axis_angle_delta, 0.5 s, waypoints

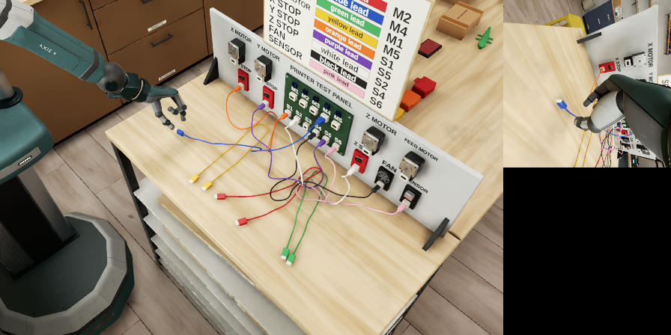R 327 490 70, 47 4 -88, -8 100 0, 15, tips 15 26 124, 15 69 125, 7 43 74. Base. Camera 1142 22 1009, -45 42 -78, 69 72 -1

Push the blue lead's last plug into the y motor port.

position: -1.1 0.9 -1.3; rotation: -0.15 0.18 0.97 1.4; gripper: 1.5; thumb: 0.0 -0.1 0.0; index: -0.1 0.0 0.0; middle: 0.0 0.0 0.0
